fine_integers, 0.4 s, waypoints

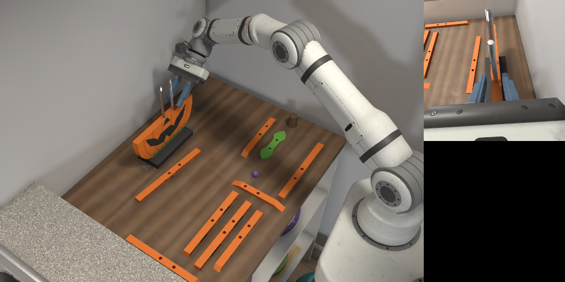R 733 -111 157, 9 74 -67, 99 -12 0, 29. Base. Camera 106 820 1168, 32 -60 -73, -88 -48 0
73298,-11129,15724,-18376,-16388,-8208,2864,0,0,0

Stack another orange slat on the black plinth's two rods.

67222,-9570,16155,-20330,-17558,-6140,2864,49,0,0
